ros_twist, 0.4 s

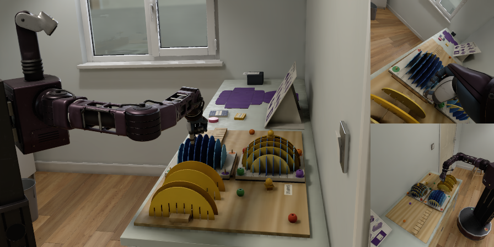R 497 -242 177, -2 -2 -100, 72 69 -2, 1, tips 17 29 104, 18 51 105, 5 33 54, -8 32 49, -18 32 46. Base. Camera -277 -1426 683, 51 81 -30, 84 -54 -6

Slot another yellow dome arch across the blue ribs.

twist: {linear: {x: -0.184, y: -0.185, z: -0.008}, angular: {x: -0.04, y: 0.01, z: 0.00}}
gripper: {position: 0.001}
thumb: {thumb_x: 0.000, thumb_y: 0.000, thumb_z: 0.000}
index: {index_x: 0.000, index_y: 0.000, index_z: 0.000}
middle: {middle_x: 0.000, middle_y: 0.000, middle_z: 0.000}
ring: {ring_x: 0.000, ring_y: 0.000, ring_z: 0.000}
little: {little_x: 0.000, little_y: 0.000, little_z: 0.000}
cmd_vel: {linear: {x: 0.000, y: 0.000}, angular: {z: 0.000}}
